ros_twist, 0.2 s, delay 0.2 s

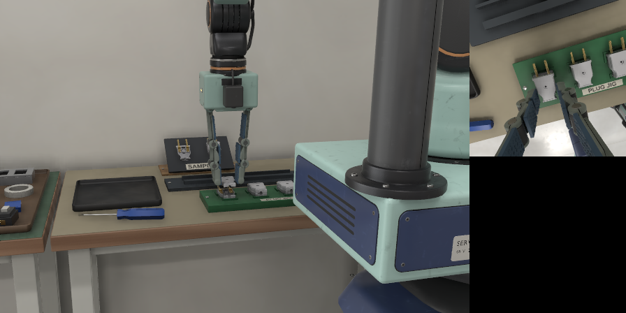R 409 171 914, 2 -1 -100, -3 -100 1, 29. Base. Camera -486 393 1179, 94 -24 -25, -25 -97 1

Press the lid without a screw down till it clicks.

twist: {linear: {x: -0.001, y: 0.000, z: -0.034}, angular: {x: 0.00, y: -0.02, z: 0.02}}
gripper: {position: 0.021}
cmd_vel: {linear: {x: 0.000, y: 0.000}, angular: {z: 0.00}}
